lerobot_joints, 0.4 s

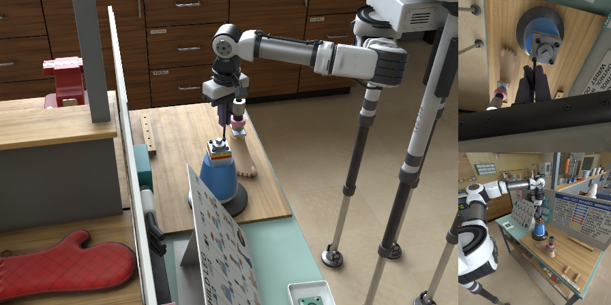R joints -71 110 86 97 -111 -91 -142, 720 169 1071, 1 -1 -100, 91 42 0, 4. Torso joints 666. Base. Camera 988 1281 1865, -19 -76 -62, -97 23 3
{"j1.pos": -70.9, "j2.pos": 110.3, "j3.pos": 85.8, "j4.pos": 97.2, "j5.pos": -110.8, "j6.pos": -90.9, "j7.pos": -142.1, "grip.pos": 4, "t1.pos": 665.6, "forward.pos": 0.0, "left.pos": 0.0, "turn_left.pos": 0.0}

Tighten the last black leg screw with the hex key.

{"j1.pos": -70.8, "j2.pos": 110.7, "j3.pos": 87.4, "j4.pos": 97.6, "j5.pos": -111.2, "j6.pos": -89.3, "j7.pos": -149.3, "grip.pos": 0, "t1.pos": 665.9, "forward.pos": 0.0, "left.pos": 0.0, "turn_left.pos": 0.0}
